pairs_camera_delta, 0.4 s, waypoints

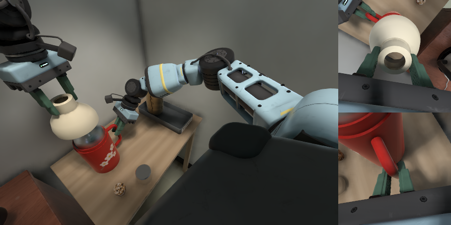R -230 81 577, -48 85 21, -68 -51 53, 15. L -282 -26 351, 0 72 69, -25 67 -70, 52. Base. Camera 567, 0 -72 -70

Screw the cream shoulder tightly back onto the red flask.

R: position x=+0 y=-1 z=+0 rotation rx=+0.1 ry=+0.0 rz=+0.5 grip=-15 | L: position x=+2 y=+37 z=+44 rotation rx=+0.3 ry=+0.2 rz=+0.2 grip=-13 | base forward=+0 left=+0 turn_left=+0.0
